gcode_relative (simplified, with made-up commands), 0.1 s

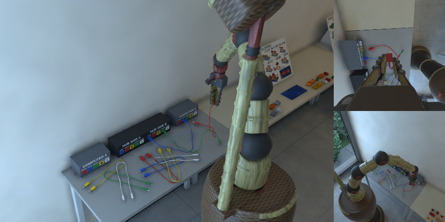R 573 -298 254, 1 -1 -100, -100 -9 -1, 19. Base. Camera -592 879 1423, 65 -46 -61, -57 -82 3

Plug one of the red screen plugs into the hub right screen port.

G91 G1 X4.1 Y2.5 Z22.5 A0.3 B0.2 C-1.0 S9.3
